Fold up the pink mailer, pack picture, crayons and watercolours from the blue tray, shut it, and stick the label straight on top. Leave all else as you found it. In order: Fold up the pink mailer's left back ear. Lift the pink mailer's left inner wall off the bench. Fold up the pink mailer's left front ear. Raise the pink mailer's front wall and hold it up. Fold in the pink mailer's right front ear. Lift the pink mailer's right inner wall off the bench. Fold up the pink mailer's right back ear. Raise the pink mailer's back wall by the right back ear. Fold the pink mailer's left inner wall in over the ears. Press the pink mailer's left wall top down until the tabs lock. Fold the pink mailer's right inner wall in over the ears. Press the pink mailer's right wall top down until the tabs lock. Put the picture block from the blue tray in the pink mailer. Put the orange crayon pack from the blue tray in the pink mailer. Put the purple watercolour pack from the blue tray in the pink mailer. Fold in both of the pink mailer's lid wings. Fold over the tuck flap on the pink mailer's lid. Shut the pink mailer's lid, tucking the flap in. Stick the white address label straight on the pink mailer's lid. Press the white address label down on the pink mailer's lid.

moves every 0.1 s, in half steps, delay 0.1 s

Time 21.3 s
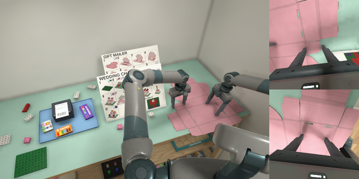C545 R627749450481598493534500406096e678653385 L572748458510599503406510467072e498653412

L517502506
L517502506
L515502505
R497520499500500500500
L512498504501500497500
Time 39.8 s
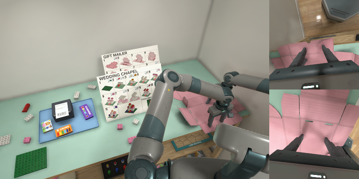C545 R628749451482598494534500406096e677652385 L624746419510599504406511468072e537648407

L488486496503500497500
L478468494507500495500e475464502
L465452488512498502500e476440494
L455446486516498509500e487430488
L444454479519498516500e495428483
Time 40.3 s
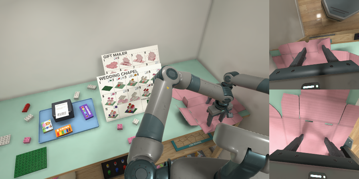C545 R628749451482598494534500406096e677652385 L620741418510599508406512468072e535644407

L435466479520498518500e501432480
L429486474523498521500
L428506477523498521500
L439530482523498521500
L452548493521498520500
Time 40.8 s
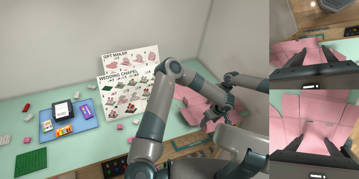C545 R628749451482598494534500406096e677652385 L606737413497597525405505468072e535629402

L470548499515498516500
L485536500e521532504
hold
L497508499
hold
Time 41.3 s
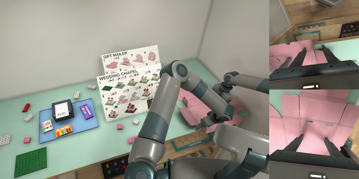C545 R628749451482598494534500406096e677652385 L601745413488594532406500467072e541632401

hold
hold
R495504493 L497498499500500500460
R498490494 L497498499500500500460
R509480501 L497498499500500500460
R519472510501500502500 L499498498500500500468
